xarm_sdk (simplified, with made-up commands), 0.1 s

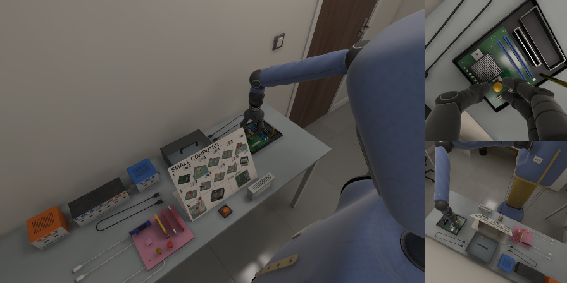R 734 -590 81, 0 0 -100, -70 -71 0, 22, tips 0 -23 176, 15 22 178, -15 22 178. Base. Camera 135 196 1065, 52 -42 -74, -65 -76 -3
arm.set_servo_cartesian([733.9, -589.8, 81.5, 179.8, -0.2, -44.6])
arm.set_gripper_position(125)
arm.move_thumb(0.0, -22.8, 176.0)
arm.move_index(15.2, 21.9, 177.9)
arm.move_middle(-15.2, 22.0, 177.6)
base.move(0.0, 0.0, 0.0)

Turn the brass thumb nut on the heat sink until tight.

arm.set_servo_cartesian([733.0, -589.6, 81.5, 179.9, -0.1, -20.1])
arm.move_thumb(0.0, -22.9, 176.0)
arm.move_index(15.2, 22.0, 177.8)
arm.move_middle(-15.2, 21.4, 177.5)
